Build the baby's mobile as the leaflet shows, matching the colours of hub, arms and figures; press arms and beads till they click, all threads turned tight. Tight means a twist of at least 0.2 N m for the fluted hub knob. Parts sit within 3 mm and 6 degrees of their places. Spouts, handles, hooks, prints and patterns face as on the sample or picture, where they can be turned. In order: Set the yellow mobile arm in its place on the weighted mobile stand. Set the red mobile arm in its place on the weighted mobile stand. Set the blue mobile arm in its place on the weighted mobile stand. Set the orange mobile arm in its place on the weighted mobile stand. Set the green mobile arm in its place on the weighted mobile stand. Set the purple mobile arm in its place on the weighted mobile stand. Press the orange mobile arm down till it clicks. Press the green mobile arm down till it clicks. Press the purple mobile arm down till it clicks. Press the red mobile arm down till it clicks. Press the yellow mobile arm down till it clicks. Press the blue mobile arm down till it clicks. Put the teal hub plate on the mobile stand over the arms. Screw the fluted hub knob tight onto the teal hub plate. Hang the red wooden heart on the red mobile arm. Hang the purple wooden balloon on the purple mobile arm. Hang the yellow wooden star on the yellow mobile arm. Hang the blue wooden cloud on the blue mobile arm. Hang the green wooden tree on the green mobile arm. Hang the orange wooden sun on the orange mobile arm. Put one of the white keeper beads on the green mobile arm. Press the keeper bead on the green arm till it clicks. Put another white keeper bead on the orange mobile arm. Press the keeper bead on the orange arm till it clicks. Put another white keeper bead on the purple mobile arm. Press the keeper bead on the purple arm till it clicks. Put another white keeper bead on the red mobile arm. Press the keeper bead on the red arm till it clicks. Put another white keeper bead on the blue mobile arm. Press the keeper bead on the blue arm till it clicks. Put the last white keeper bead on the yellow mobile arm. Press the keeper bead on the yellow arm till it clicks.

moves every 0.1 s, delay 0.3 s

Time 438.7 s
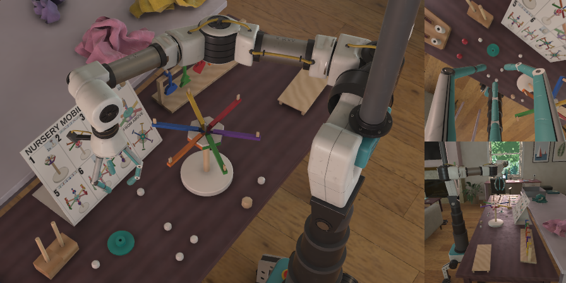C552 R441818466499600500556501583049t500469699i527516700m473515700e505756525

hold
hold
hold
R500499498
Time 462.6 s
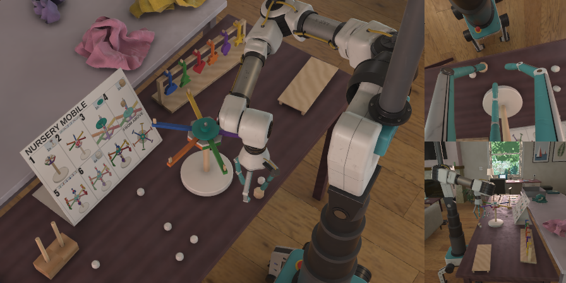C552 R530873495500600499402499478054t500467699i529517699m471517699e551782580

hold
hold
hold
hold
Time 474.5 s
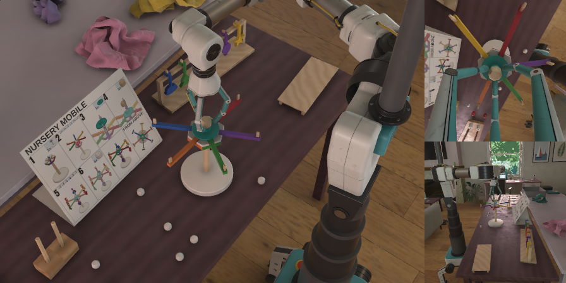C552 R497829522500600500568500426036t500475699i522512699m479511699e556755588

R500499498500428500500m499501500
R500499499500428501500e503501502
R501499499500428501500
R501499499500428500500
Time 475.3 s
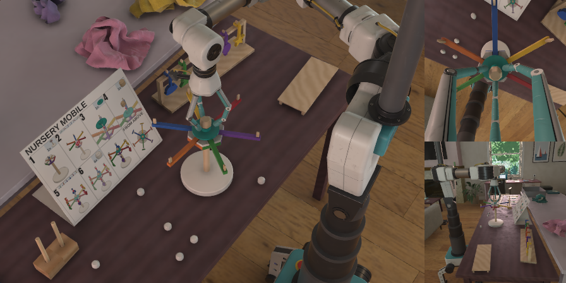C552 R497829522500600500565500576040t500474699i523513699m477513699e556755588

R501500499500428500500
R500499499500428500500
R500499499500428500500
R500499498500428500500
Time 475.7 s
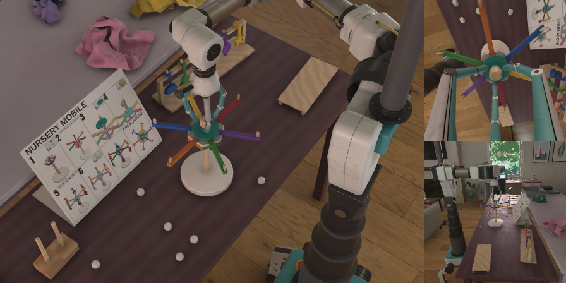C552 R497829522500600500477500597040t500474699i523513699m477513699e556755588

R500499498500428500500t500502500i498499500m501499500
R501499498500428500500t500504500i496498500m506496500e502499502
R501499498500430500500t500504500m508496500
R501499499500440500500t500504500i496498500m503498500
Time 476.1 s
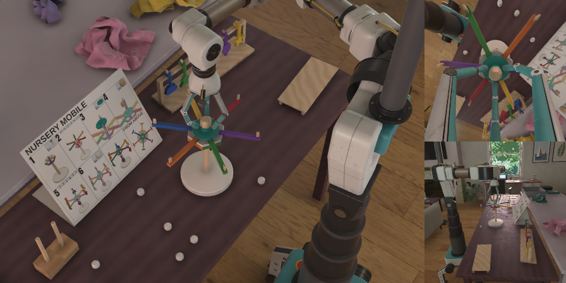C552 R497829522500600500417500556040t500474699i523513699m477513699e556756588

R500498499500455500500t500504500i497498500m499501500
R500499498500483500500t500504500i497498500
R500499498500510500500t500502499i496498499m506497499
R500500498500538500500
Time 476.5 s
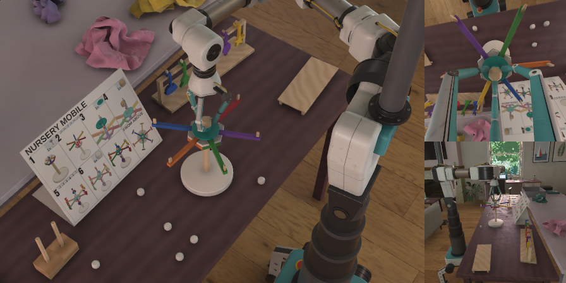C552 R497829522500600500403500477031t500478699i519511699m481510699e556756588

R500499499500556500500t500503499i496497499m507496499
R501499498500567500500m505496499e502498501
R501499498500571500500m504496499
R501499498500572500500
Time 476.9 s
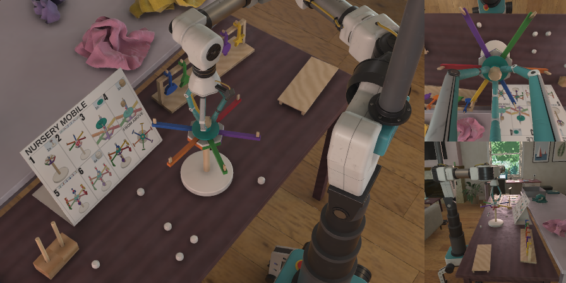C552 R497829522500600500405500468027t500480699i517510699m482511699e556756588

R501500498500572500500
R501499498500572500500
R501499498500572500500t500504499i495497498m505494498e502499501
R501499498500572500500i494497498m506493498
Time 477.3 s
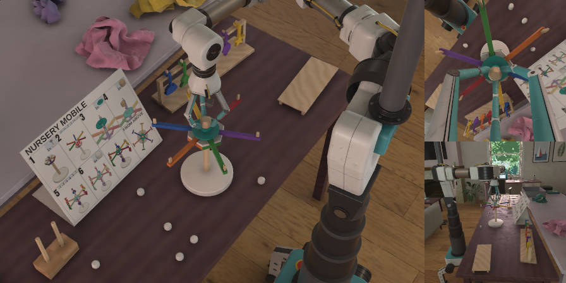C552 R497829522500600500407500536027t500480699i517510699m483511700e556756588

R501499498500572500500i494496498
R501500498500572500500m505493498
R500499498500572500500e501499501
R500499498500572500500
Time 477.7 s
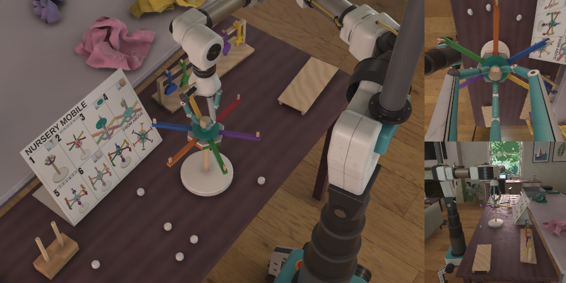C552 R497829522500600500475500597026t500481699i517510699m483511699e556756588

R500499498500572500500
R500499498500573500500
R500499498500573500500
R500499498500572500500e501498500
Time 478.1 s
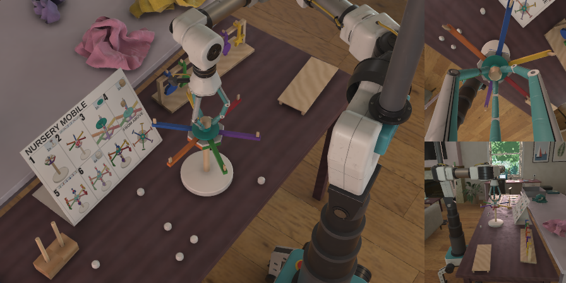C552 R497829522500600500546500589026t500481699i517509699m483510699e556755588

R500499498500572500500
R500499498500572500500
R500500498500572500500t500503500i496498499m503495499
R500499498500572500500t500503499i495498498m503494498e502500502
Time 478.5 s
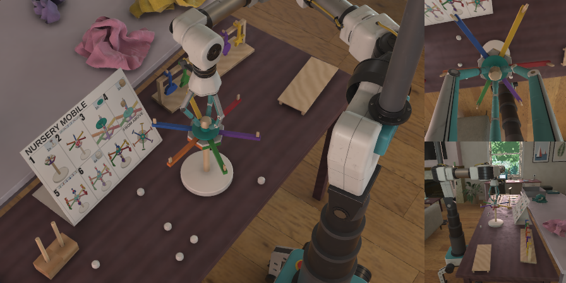C552 R497829522500600500599500514026t500480699i517509699m483510699e556755588

R500499498500572500500t500504499i494498498
R500499498500572500500t500505498i494497498m504493498
R500499499500572500500t500505499i495498499m503495499
R500499499500573500500t500504499i496498499e502497501
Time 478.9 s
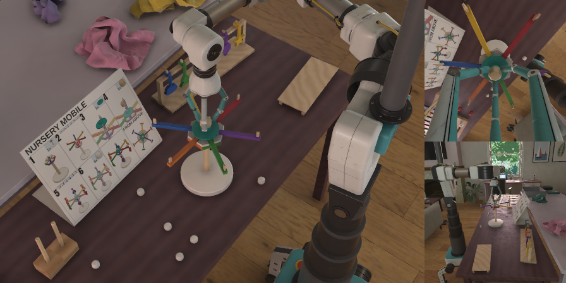C552 R497829522500600500583500444027t500480699i517509699m483510699e556755588

R500499499500571499500m503496499
R500499499500561500500
R500500499500547500500
R501499499500529500500
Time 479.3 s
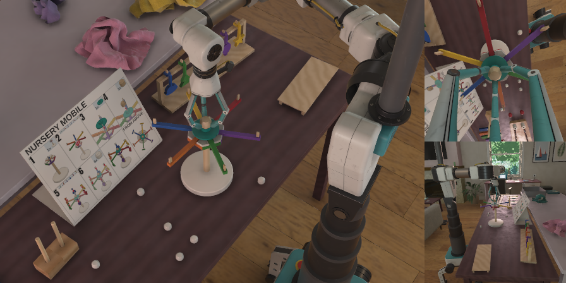C552 R497829522500600500503500400027t500480699i517509699m483510699e556755588

hold
hold
hold
hold
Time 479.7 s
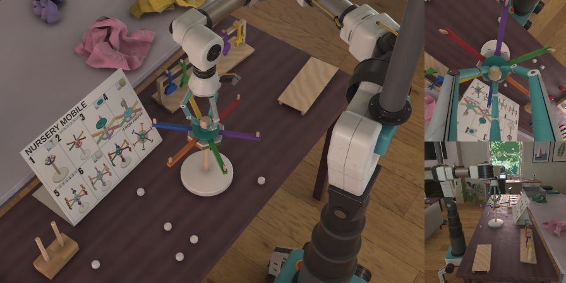C552 R497829522500600500446500416027t500480699i517509699m482510699e556754588

hold
hold
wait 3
R501499499500489500500t500502499i499499499m502498499
R501499499500475500500t500499500i500499500m501500500
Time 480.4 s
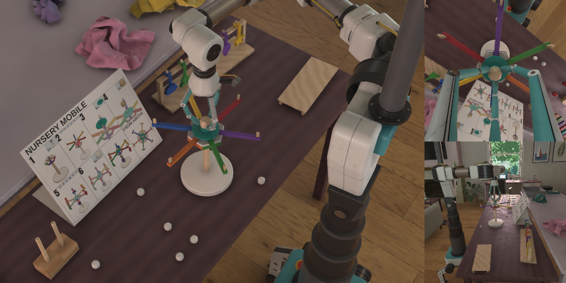C552 R497829522500600500442500418027t500480699i517509699m482510699e556754588

R501499499500456500500i501500500m499500500
R501499498500442500500t500498500i502500500m499501500
R501499498500433500500t500497500i502501500m498502500
R500499498500430500500t500497500i503502500m498502500e501500501
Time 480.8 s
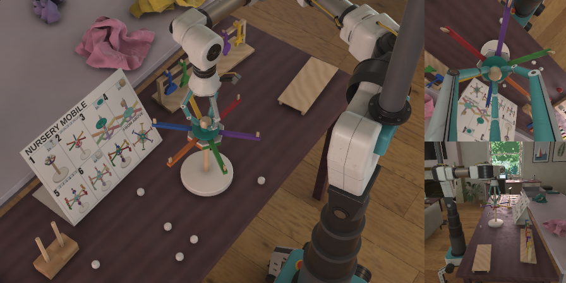C552 R497829522500600500452500413028t500480699i517511699m482510699e556754588

R500499498500428500500t500497500i503502500m497502500
R500499499500428501500i503502500
R500498499500428501500t500498500m498501500
R501499499500428501500
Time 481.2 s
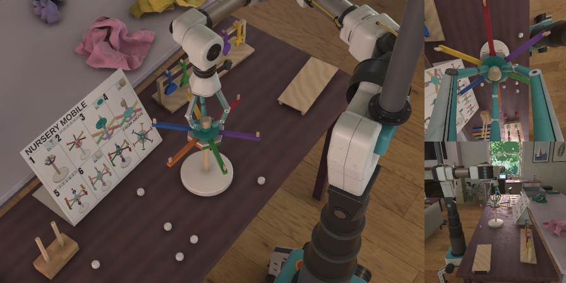C552 R497829522500600500521499402033t500476699i520511699m480512700e556755588

R501499498501428500500e501500501
R501499498501428500500
R500499498500428500500
R500499498500428500500
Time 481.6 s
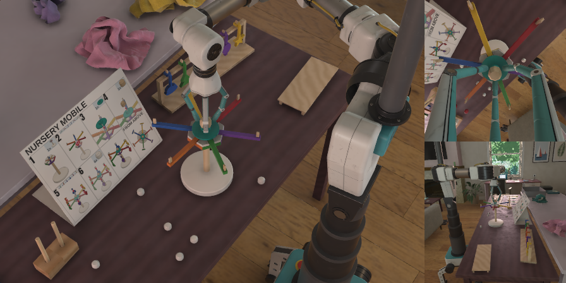C552 R497829522500600499587500451039t500474699i522513699m477513700e556755588

R500499499500428500500
R500499499500428500500e502499501
R501499499500428500500
R501499498500428500500
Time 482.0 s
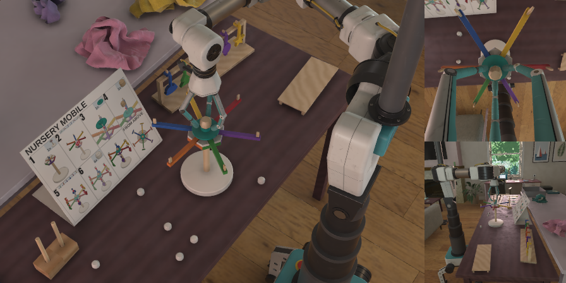C552 R497829522500600500595500532040t500474699i523513699m477513700e556755588

R501500498500428500500
R500499499500428500500
R500499499500428500500
R500499499500428500500
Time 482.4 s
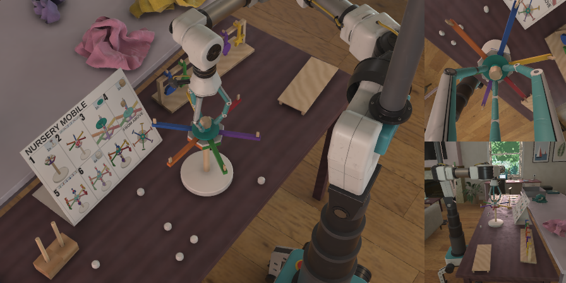C552 R497829522500600500539500592040t500474699i523513699m477513700e556755588

R501499498500428500500
R500499498500428500500
R500499498500428500500e503499503
R500499499500428500500t500502501i498499501m503499500
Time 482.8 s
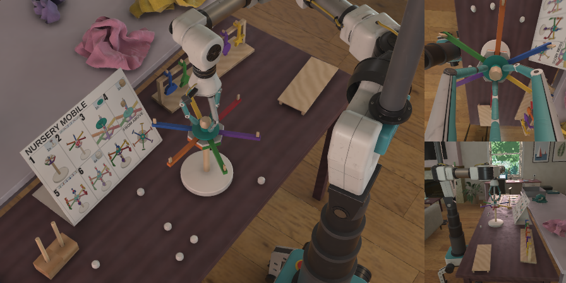C552 R497829522500600500448500585040t500474699i523513699m477513700e556756588

R501499499500428500500t500504501i496498501m505498500
R501498499500430500500t500504500i496498500m505497500
R501499498500440500500t500506500i495497500m505497500
R500499498500455500500t500503499i496497499m503498499
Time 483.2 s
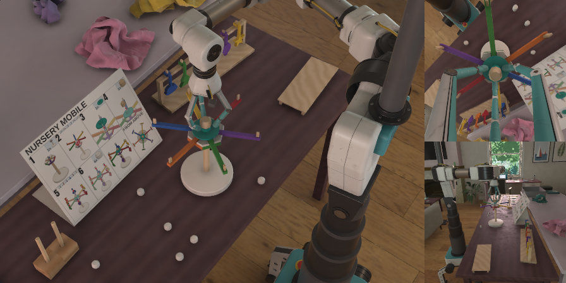C552 R497829522500600500402500518037t500475700i522513700m478512700e556756588

R500499498500483500500t500505498i493495497m507496497
R500499498500510500500i494496498m506497498
R500499499500538500500t500505499i494497498m507497498e502498501
R501499499500556500500
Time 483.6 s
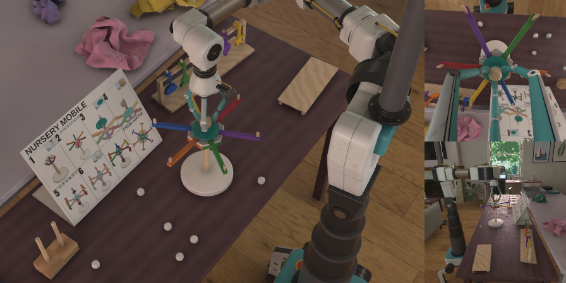C552 R497829522500600500411500454028t500480699i517510700m481510700e556756588

R501499498500567500500i493498498
R501499498500571500500t500503500i493499499m505496499
R500499499500572500500
R500499499500572500500m505495498e501499501
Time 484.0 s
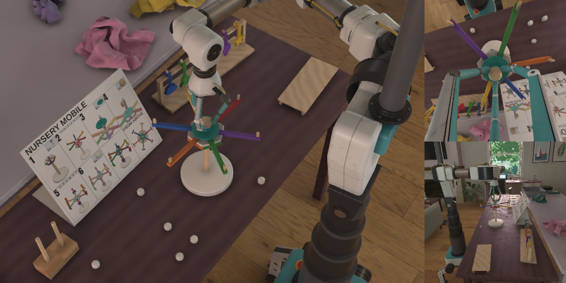C552 R497829522500600500400500496026t500481699i517509699m483510699e556756588

R501499499500572500500t500503499i493498498
R501499499500572500500
R501499499500572500500
R501499499500572500500
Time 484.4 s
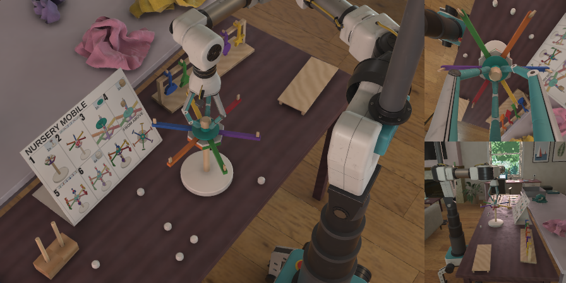C552 R497829522500600500423500563026t500481699i517510700m482510700e556756588

R501499499500572499500i491499498e502498501
R501499499500572499500t500504499m506495498
R502499498500572500500i490499497
R502500498500573500500t500505498m506495498
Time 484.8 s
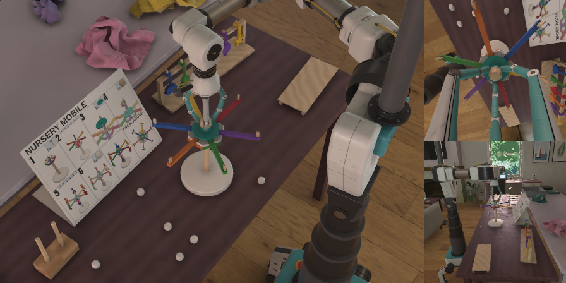C552 R497829522500600500496500600026t500481699i518509700m483510699e556756588

R502499498500573500500
R502499498500572499500e501498501
R502499497500572499500
R501499497500572500500
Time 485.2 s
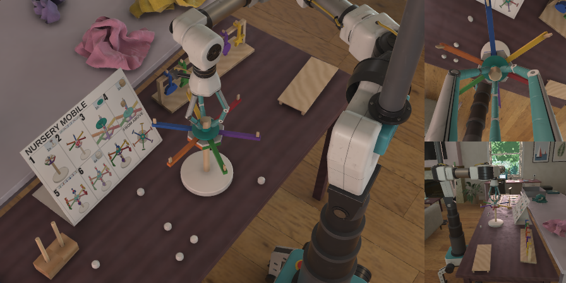C552 R497829522500600500579501561026t500481699i517509699m482509699e556755588

R501499497500572500500
R501499497500572500500
R501499497500572500500
R501499497500572500500
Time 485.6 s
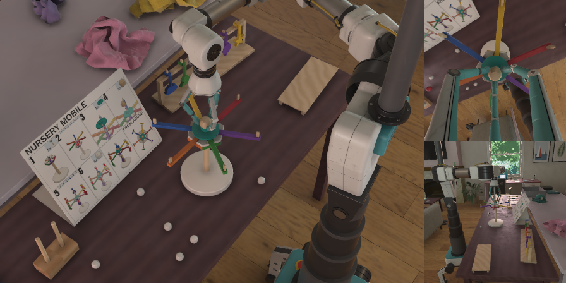C552 R497829522500600500598500482026t500481699i517509699m482509699e556755588

R500499497500572500500e501499501
R500499497500572499500
R500499498500572499500
R500498498500570500500
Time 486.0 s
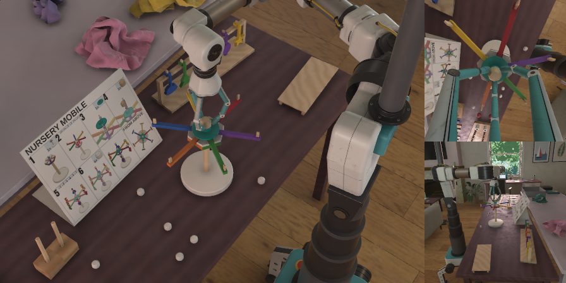C552 R497829522500600500552500415026t500481699i516509699m482509699e556755588

R500499498500561500500t500505499i492499498m508496498
R500499498500547500500
R500499498500529500500
hold
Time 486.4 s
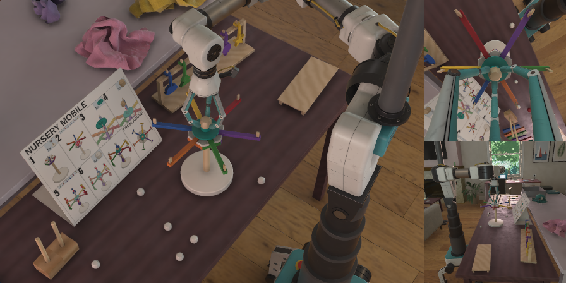C552 R497829522500600500472500404026t500481699i516510699m482509699e556755588

R500499498500505500500
hold
hold
hold
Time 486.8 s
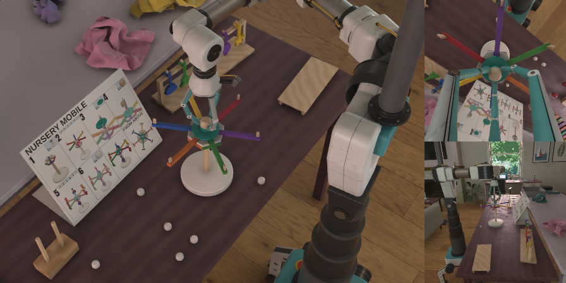C552 R497829522500600500442500418026t500481699i516510699m482509699e556755588

R500499499500488500500t500503499i496499499m504498499e503498502
R500499499500475500500t500501500i500500501m500500501
R500499499500456500500t500499500i501500500m499501500
R500499498500442500500t500498500i502501500m499501500
R500499498500433500500t500498499i502501499m498502499
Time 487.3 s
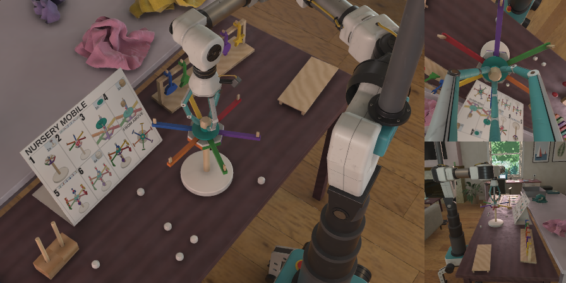C552 R497829522500600500444500417026t500481699i516510699m481509699e556755588

R500499498500429500500t500498500i503502500m498502500
R501499499500428501500t500496500i505502500m497503500e503500502
R501499499500428501500t500496501i504502500
R501499499500428501500
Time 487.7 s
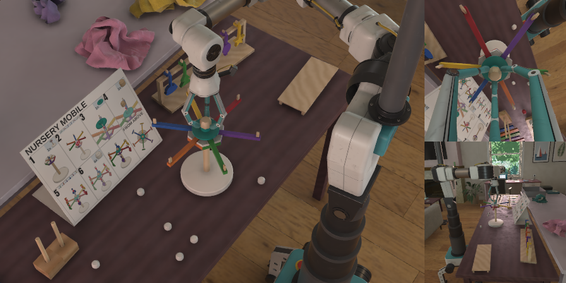C552 R497829522500600500500500400031t500478699i518511699m480510700e556755588

R501499498500428500500
R500499498501428500500m500501500
R500499498501428500500e502500502
R500499499500428500500
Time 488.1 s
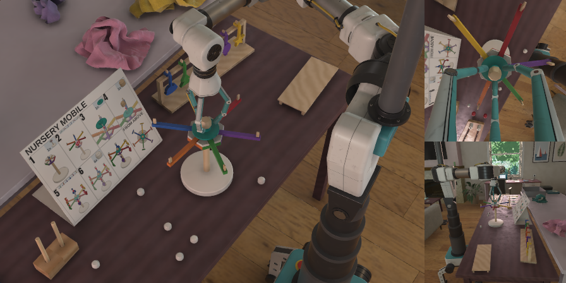C552 R497829522500600499575500434039t500474699i523513699m477512700e556755588

R501499499500428500500
R501499499500428500500
R501499499500428501500e503500501
R500499499500428500500
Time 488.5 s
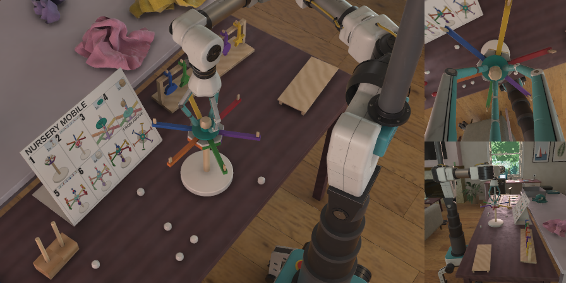C552 R497829522500600500600500501040t500474700i523513699m477513700e556755588

R500499499500428500500
R501500498500428500500
R500499498500428500500
R501498499500428500500
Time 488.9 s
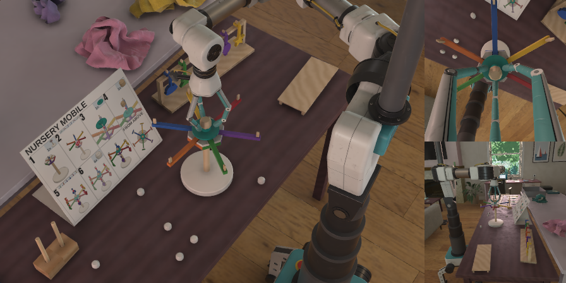C552 R497829522500600500558500582040t500474700i523513699m477513700e556755588

R501499499500428500500
R500499499500428500500
R500499498500428500500
R500499498500428500500e502499502
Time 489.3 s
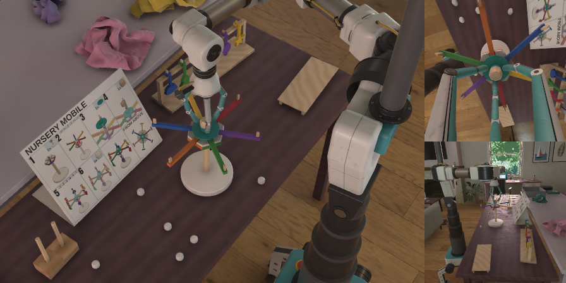C552 R497829522500600500477500597040t500474700i523513699m477513700e556756588

R500499498500427500500t500503500i498499500m503498500
R500499499500427500500t500505500i496498500m505497500
R501498499500430500500t500505500
R501499499500440500500t500505500i496498500m505497500
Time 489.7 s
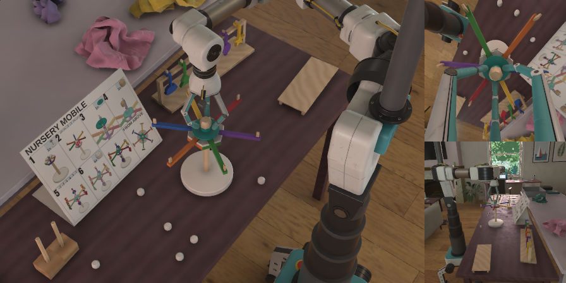C552 R497829522500600500412500548040t500474700i523513699m477513700e556756588

R501499498500455500500t500504500i496498500
R500499498500482500500t500501500i500499500m502499499
R500499498500510500500t500504499i496497499m507497498
R500499498500538500500m507498498e501499501
